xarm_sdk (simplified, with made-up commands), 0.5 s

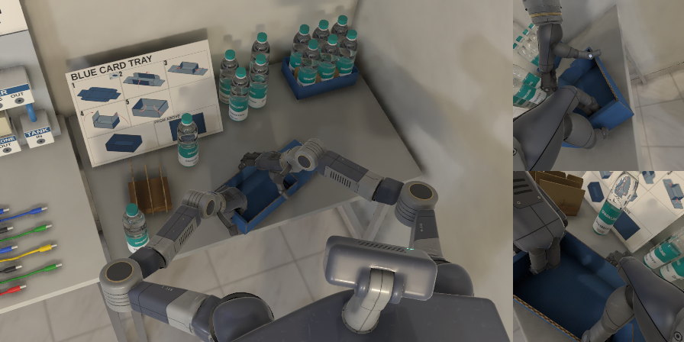R 616 25 49, -11 9 -99, 76 65 -3, 96, tips 15 -38 106, 22 128 108, 4 128 109, -12 123 111, -29 119 90. L 535 128 31, 6 -3 -100, -55 83 -5, 7, tips 15 -33 125, 23 -55 124, 6 -55 123, -10 -43 54, -22 -41 51. Base. Camera -326 345 1635, 52 -16 -84, -20 -98 7
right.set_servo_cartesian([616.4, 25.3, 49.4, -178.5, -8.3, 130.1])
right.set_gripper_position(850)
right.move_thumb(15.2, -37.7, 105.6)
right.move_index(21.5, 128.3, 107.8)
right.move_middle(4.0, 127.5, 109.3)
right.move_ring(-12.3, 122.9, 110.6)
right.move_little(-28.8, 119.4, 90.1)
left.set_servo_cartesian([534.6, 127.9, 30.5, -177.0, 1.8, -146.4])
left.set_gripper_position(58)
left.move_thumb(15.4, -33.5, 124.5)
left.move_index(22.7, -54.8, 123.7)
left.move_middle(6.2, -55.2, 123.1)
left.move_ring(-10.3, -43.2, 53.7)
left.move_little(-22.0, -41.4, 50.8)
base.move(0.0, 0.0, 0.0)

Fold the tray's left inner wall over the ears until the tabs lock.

right.set_servo_cartesian([617.2, 26.1, 89.3, -178.9, -8.0, 125.1])
right.move_thumb(15.0, -37.3, 105.6)
right.move_index(21.7, 127.9, 108.1)
right.move_middle(4.0, 127.6, 109.7)
right.move_ring(-11.8, 123.3, 110.7)
right.move_little(-28.7, 119.8, 89.7)
left.set_servo_cartesian([533.7, 130.2, 34.1, -177.6, 0.0, -146.2])
left.set_gripper_position(0)
left.move_thumb(18.3, -63.5, 111.4)
left.move_index(21.2, -45.4, 119.9)
left.move_middle(5.4, -46.6, 119.2)
left.move_ring(-10.2, -42.8, 56.6)
left.move_little(-20.8, -41.6, 51.9)
